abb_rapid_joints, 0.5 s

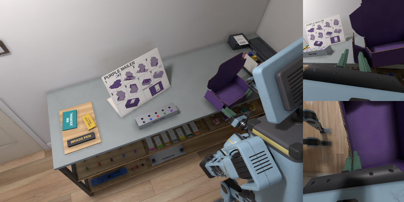R joints 90 45 -64 102 82 -82 -52, 509 -178 39, -1 33 -94, 98 21 6, 3. L joints 50 10 -74 117 -66 -97 42, 444 42 87, 96 25 -7, 19 -87 -45, 31. Torso joints 356. Base. Camera -79 693 1184, 56 -19 -81, -37 -93 -4
T_ROB_R: MoveAbsJ [89.9,45.0,-64.4,102.2,82.5,-82.3,-51.7], vmax, fine, tool0;
T_ROB_R: g_MoveTo 2.5;
T_ROB_L: MoveAbsJ [49.6,9.7,-73.9,117.1,-65.9,-97.5,41.7], vmax, fine, tool0;
T_ROB_L: g_MoveTo 30.7;
Set_torso [355.9];
Set_base [0.0,0.0,0.0];

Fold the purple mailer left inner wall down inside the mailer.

T_ROB_R: MoveAbsJ [89.5,44.8,-64.7,101.9,82.0,-82.0,-51.7], vmax, fine, tool0;
T_ROB_R: g_MoveTo 0.4;
T_ROB_L: MoveAbsJ [45.5,16.1,-68.2,128.0,-55.3,-94.8,51.6], vmax, fine, tool0;
Set_base [-0.1,0.1,0.0];
